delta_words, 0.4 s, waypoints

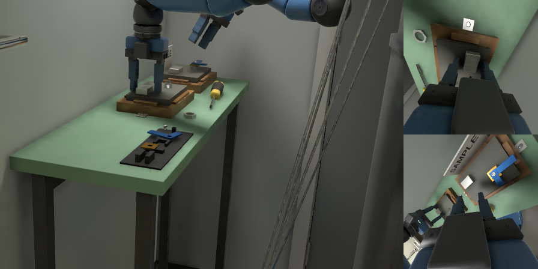R 6 241 1561, -46 88 -12, 65 43 63, 35. L -118 322 1304, 0 100 0, -97 0 25, 52. Base. Camera 376, 2 32 95, 100 -6 0

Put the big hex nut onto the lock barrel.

R right 0 L right 10 up 25 near 6 cw 8 close 3 B500500500
